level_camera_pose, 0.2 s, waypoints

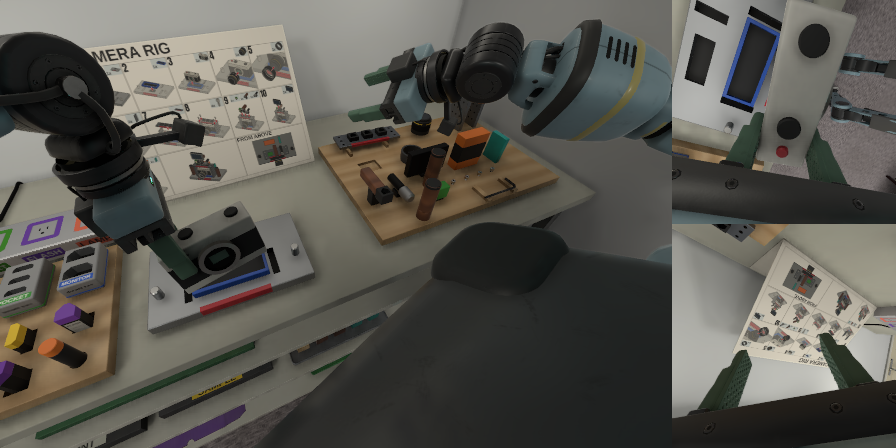R 51 231 516, -72 44 54, -37 42 -83, 74. L -199 299 214, 14 99 -5, 54 -12 -83, 42. Base. Head -42 48. Camera 464, 0 74 67, 100 0 0
R513558379428544554463542417074 L450575303514599495554488417042 B500500500 E500500

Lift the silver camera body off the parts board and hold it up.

R521560390442546568440533427074 L449582306504600500543499410032 E501500
